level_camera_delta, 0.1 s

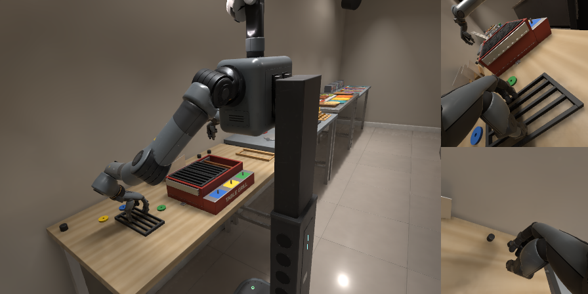R -84 489 1585, 0 100 0, -48 0 88, 17, tips 17 30 123, 25 64 125, 6 63 124, -13 40 66. L -401 620 919, 0 100 0, -59 0 -81, 56, tips 17 -10 124, 27 -83 125, 6 -83 125, -13 -40 67. Base. Camera 656, -2 33 94, 100 6 0

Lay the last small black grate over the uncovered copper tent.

R500500500500500500499t500500500i500501500m500500500r500500500 L500515499500500500499t500500500i500500500m500500500r500500499 B500500500
